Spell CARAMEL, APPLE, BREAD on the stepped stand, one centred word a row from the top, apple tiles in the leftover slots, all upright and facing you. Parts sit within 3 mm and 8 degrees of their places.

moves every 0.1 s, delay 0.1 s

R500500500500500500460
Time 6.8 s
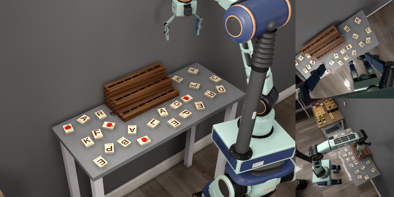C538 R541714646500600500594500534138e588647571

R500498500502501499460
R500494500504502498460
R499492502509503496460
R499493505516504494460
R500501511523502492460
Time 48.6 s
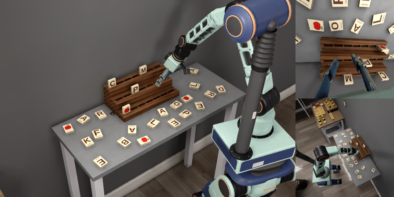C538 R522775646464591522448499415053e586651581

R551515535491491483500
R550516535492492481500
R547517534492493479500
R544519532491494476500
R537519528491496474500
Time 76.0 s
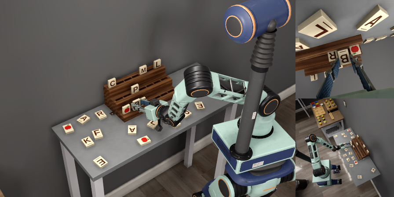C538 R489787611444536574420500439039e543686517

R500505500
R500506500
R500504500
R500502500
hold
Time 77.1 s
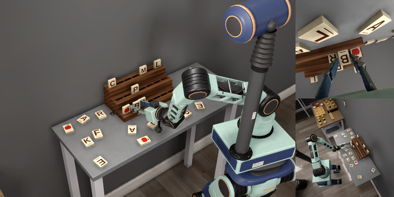C538 R489789611444536574420500439053e541688517

hold
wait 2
R503497496
R506494491500501500500
R509490487499504502500
R509488486498509504500
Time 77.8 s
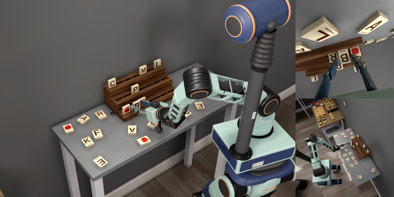C538 R490788610444536575420500440053e543687515

R505489490497515505500
R501492494496520506473
R498494497494523507500e503495500
R496494499493525506500e498491515
R495493503490527505500e494487530
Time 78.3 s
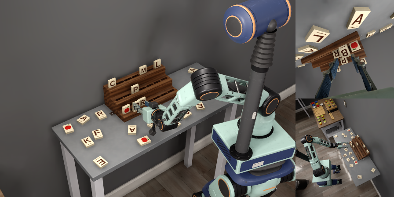C538 R493783605461536585408490462050e549682510

R494493504486530505500
R494492506482532505500
R493492508479531505500
R493492510476529506500
R494494512474527507500
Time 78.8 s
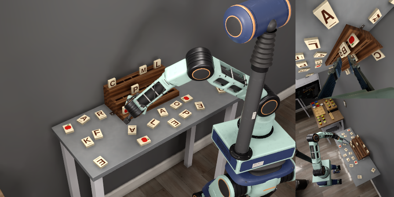C538 R489779606503556583404478518026e544676532

R495495512473523508500
R496496513471521510500
R498497512470518513500
R500498511471515515500
R501501509475511515500
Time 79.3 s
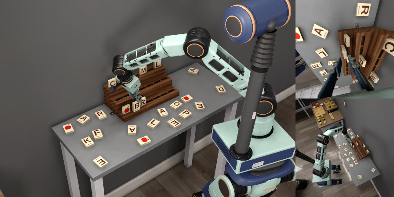C538 R486776612519592533429490569026e546672562

R501503507480508514500
R502506504487505510500
R502507502493503506500
hold
R501502501
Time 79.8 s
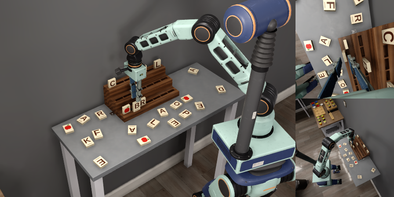C538 R486778615500600501439499580026e555668578

hold
hold
hold
hold
hold
R500506500499500500500
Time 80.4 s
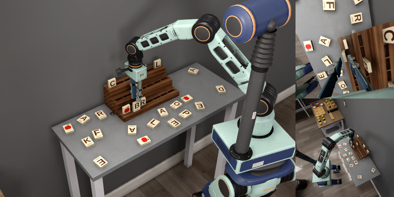C538 R487778616500600501440499580026e555668578

R500512500
R500515500
R500513500
R500510500
R500507500
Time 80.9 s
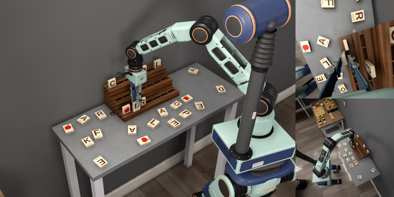C538 R487784615500600500440500580026e554671580

hold
hold
R500499500500500500474
hold
hold
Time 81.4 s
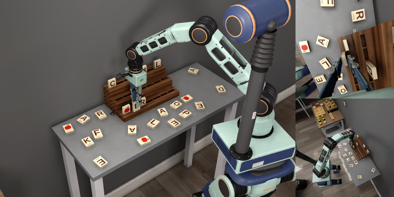C538 R487785615500600500440500580020e553671580

hold
hold
hold
hold
hold
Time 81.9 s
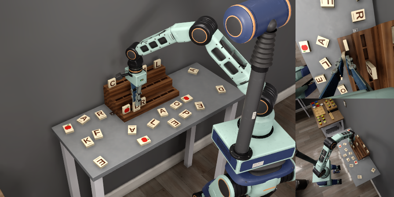C538 R486785615500600500440500580011e553671580

R499497501
R497493503
R495491507
R493493509
R494497507
R497499503
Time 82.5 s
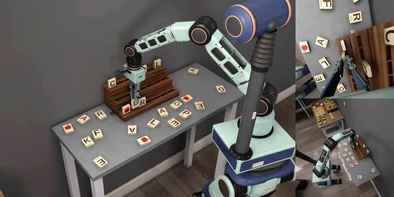C538 R485782617500600500440500580011e553672581

hold
hold
hold
R499500500
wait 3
R500501500499499499500
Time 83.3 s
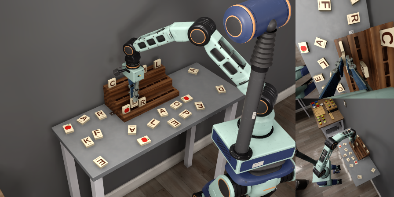C538 R483782619500600500440500580011e552673581

R500502500
R500504501499500499500
R500504501
R500505500
R500505500
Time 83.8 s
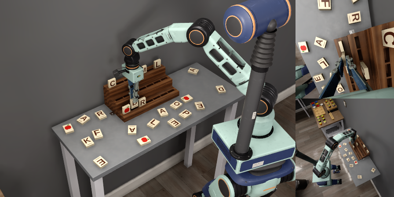C538 R483783619502600499439502579011e551675582

R501505500
R500505500
R500504500
R500504500
R500505500
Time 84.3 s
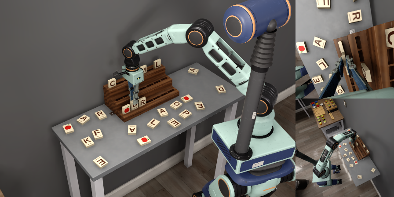C538 R483786619502600499439502579011e551676583

R500505500
R500504500
R500504500
R500504500
hold
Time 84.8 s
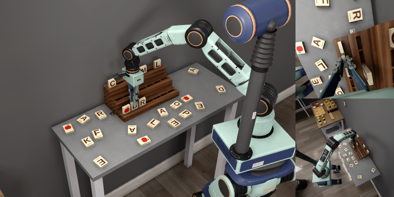C538 R483789619502600499439502579011e550677583

hold
R500501500500500500511
hold
hold
hold
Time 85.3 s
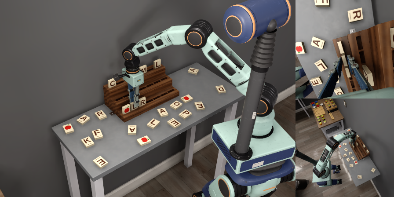C538 R483789619502600499439502579022e550677583

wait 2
R500493500
R502487501500500499500
R510480504502500496500
R522477509506500493525e505487486
R538484514509500489500e505485483
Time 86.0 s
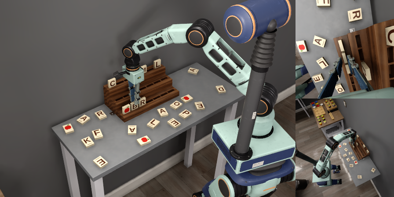C538 R485784620504600500439503579022e551675582

R552493518510500486500e505487485
R558501522510500486500
R559505522510501487500
R561507523510501487500
R561510523510500487500
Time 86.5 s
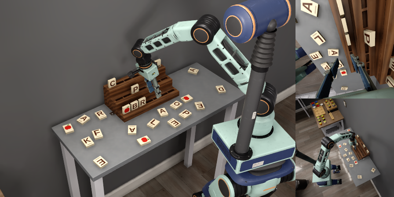C538 R512781630526595517440502580047e555667575

R558512521510500487500
R555515520510500486500
R546517517511500486500
R535518512511500487500e476521489
R520517506508500491500
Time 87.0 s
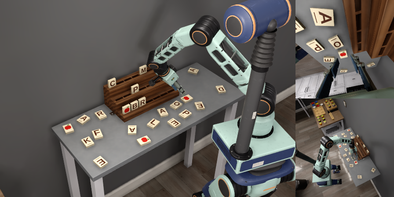C538 R542788641547582533441501581047e552669573

R508515502504500495500
R502509501
hold
hold
hold
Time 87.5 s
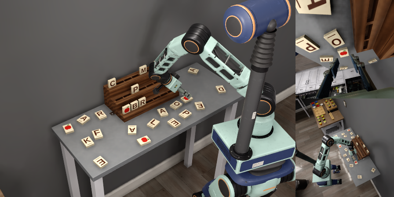C538 R548793643554574539441500581047e546675570

hold
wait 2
R499506500500502500500
R498512500500503499500
R499515500500502499500
R500514500
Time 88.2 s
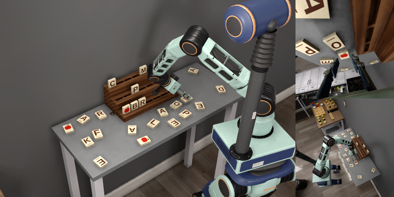C538 R547797643556574538443501582047e544678571

R501511500
R500507500
R500503500
hold
R501500500500500500483
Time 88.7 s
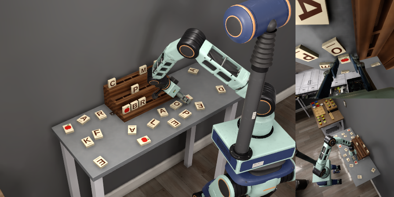C538 R547801643556574538444501583047e542681572

hold
hold
hold
hold
hold
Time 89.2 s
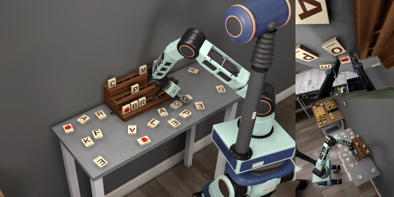C538 R547801643556574538444501583039e542681572

hold
hold
R500494500
R499488500501501501500
R498479501504503505500
R496473503508506511500
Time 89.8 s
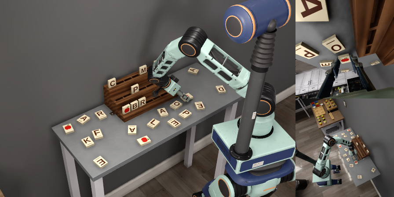C538 R547797643555574538445499583039e543679572

R493472505513510519500
R490474508517514527500
R487475511518516531500
R486477513516516531500e520478478
R483477514513517533500e519481481
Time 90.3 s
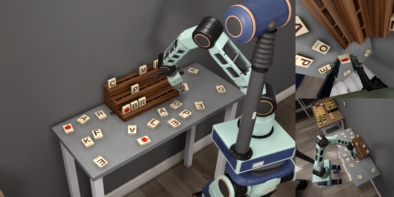C538 R542783647529582549475456587039e554664563

R482478515510517533500
R482480517508517534500
R482483517505517535500
R482485516503517536500
R484488515501516536500
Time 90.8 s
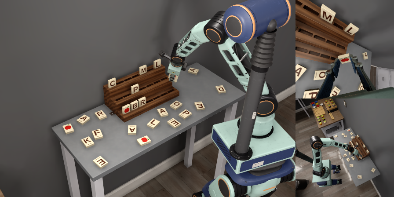C538 R533773654497582558530446578039e564656557

R486494513498515536500
R489498512495515536500
R492502510494512532500
R494505507494508526500
R496509505496504516500
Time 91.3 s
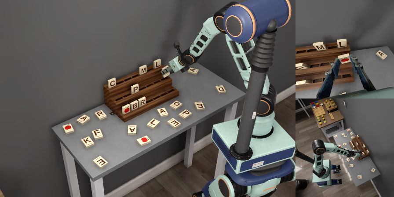C538 R526770662461570560578490562039e574652569

R497512503498501506500
R497508501499500501500
hold
hold
R501500499500500500500
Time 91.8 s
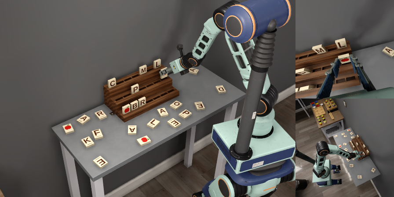C538 R525774663456567559580499561039e575654577

hold
R500500500
hold
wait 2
R500501500
R500502500
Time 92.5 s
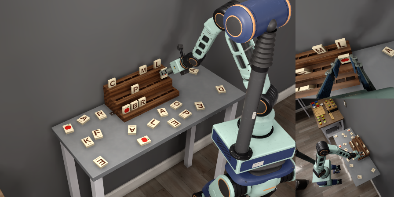C538 R525774663456567559580499561039e575654577

R500503500500500501500
R500504500
R500505500
R500505500
R501505500
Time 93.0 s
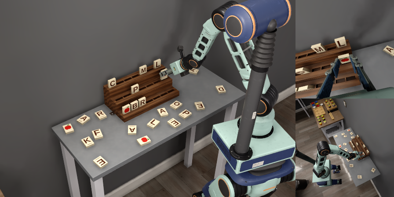C538 R525776663455567559580500561039e574655578

R501505500
R500506500
R499505500
R500504500
R500505500
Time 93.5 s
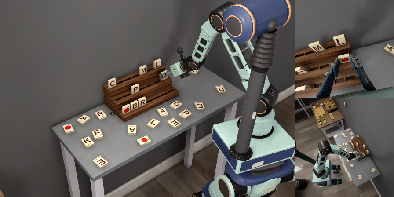C538 R525779663455567559580500561039e572657579

R500504500
hold
hold
R500501500500500500514
hold
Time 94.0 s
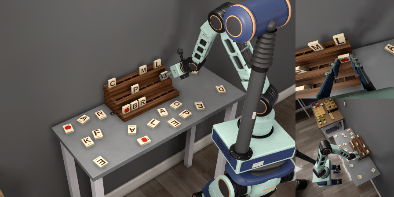C538 R525780663455567559580500561039e571657580

hold
hold
hold
hold
R502495497
R506489493500500499500
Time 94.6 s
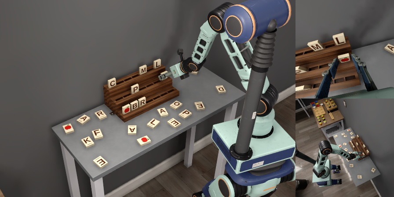C538 R525780663455567559580500561053e571657580

R514482489501501495500
R522478490501503489500
R530482501500504479500
R536490515497505471500
R537499530493503471500
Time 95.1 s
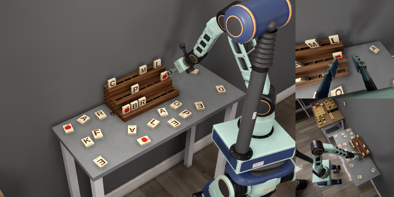C538 R537771661474575561580482557053e576651568

R539505541489501475500
R542512549486499480500e498517551
R536516549485497485500
R531520549483494489500
R529523550481491493500e513535569
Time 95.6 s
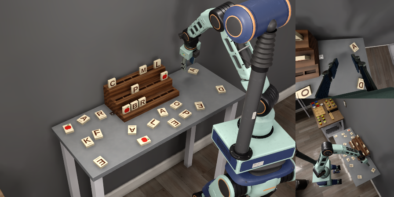C538 R556776684506591541568466566053e572659584

R525524548480489497500
R518524543481487500500
R513523536483486503500
R508521528485486505500
R504517518490490505500
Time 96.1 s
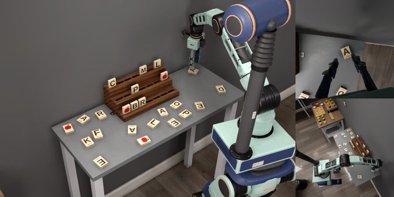C538 R567789706503600507549492587053e582683620

R501515510496495503500
R498509503500498501500
hold
hold
hold
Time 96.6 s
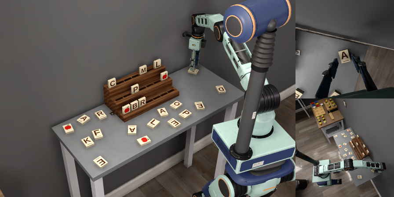C538 R568794710500600500542500591053e586697629

hold
hold
hold
R500506500
R500512500
R500515500
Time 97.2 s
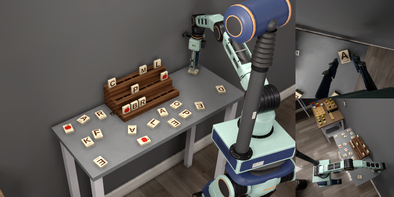C538 R568795710500600500542500591053e586697629

R500514501
R500511500
R500507500
hold
hold
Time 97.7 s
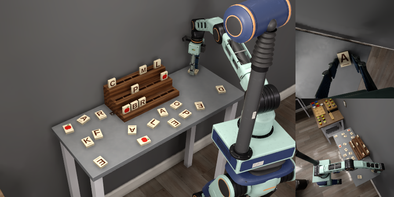C538 R568802710500600500542500591053e586700630

R500500500500500500477
hold
hold
hold
hold
hold
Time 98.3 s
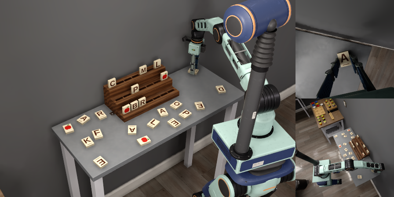C538 R568802710500600500542500591039e586700630

hold
hold
R500494500
R500489500500498500500
R501485498500489500500
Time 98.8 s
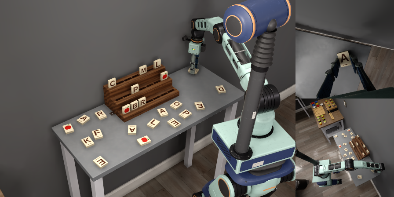C538 R568800710500600500542500591039e586700630

R503484496499479500500
R506486494500469500500
R508492491500462501500
R509499490500459501500
R509504490500460500500
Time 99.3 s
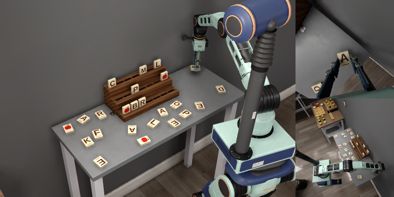C538 R570794707500600500499500600039e590692628

R506509492500464500500
R504511495500471500500
R502513498500482500500
R501512499500493500500
R500507500
